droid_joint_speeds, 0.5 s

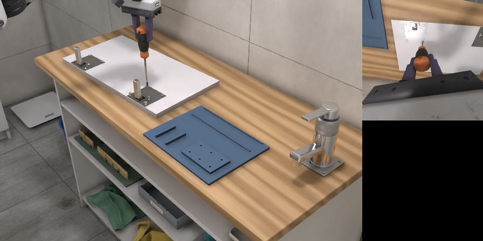R joints -59 107 96 60 72 93 -40, 806 311 198, 0 0 -100, -64 77 0, 31. Torso joints 609. Camera 481 -944 778, 27 78 -57, 94 -35 -4

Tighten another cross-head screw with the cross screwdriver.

[-0.03, 0.10, 0.15, 0.06, -0.16, -0.10, -2.12, 0.80, 0.000]
